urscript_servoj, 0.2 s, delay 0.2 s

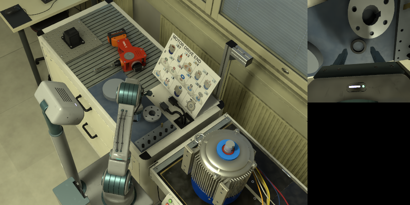R joints -39 40 6 105 -7 36 61, 423 352 53, 0 -1 -100, -19 -98 1, 72. Torso joints 597. Base. Camera -273 -620 1798, 38 45 -81, 78 -63 2
servoj([-0.6888, 0.6915, 0.1096, 1.8257, -0.1277, 0.6344, 1.0644])
rq_move(88)
set_torso([0.597])
set_base([0.000, 0.000, 0.0000])

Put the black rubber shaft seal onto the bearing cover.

servoj([-0.6991, 0.7429, 0.0994, 1.8255, -0.1334, 0.5814, 1.0716])
set_base([0.000, 0.000, 0.0005])
